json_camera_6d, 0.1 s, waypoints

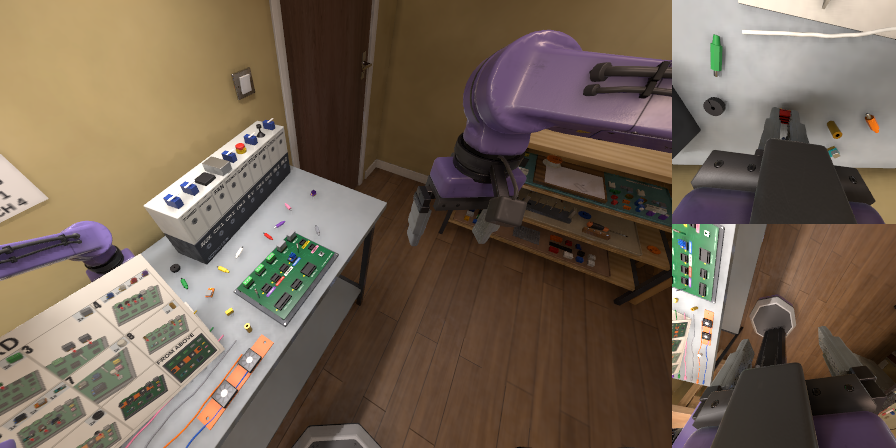R 171 14 400, 0 68 74, 100 -3 3, 94. L -547 178 722, 0 68 74, -66 55 -51, 15. Base. Camera 1545, 0 -68 -74
{"right": {"position": [0.171, 0.014, 0.400], "rotation": [-0.047, -0.736, 0.675, 0.999, -0.034, 0.032], "gripper": 0.094}, "left": {"position": [-0.547, 0.178, 0.722], "rotation": [0.753, 0.486, -0.444, -0.658, 0.554, -0.510], "gripper": 0.015}, "base": [0.000, 0.000, 0.000]}

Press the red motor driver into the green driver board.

{"right": {"position": [0.170, 0.014, 0.400], "rotation": [-0.046, -0.737, 0.674, 0.999, -0.033, 0.032], "gripper": 0.094}, "left": {"position": [-0.500, 0.121, 0.674], "rotation": [0.897, 0.325, -0.298, -0.441, 0.659, -0.610], "gripper": 0.000}, "base": [0.000, 0.000, 0.000]}
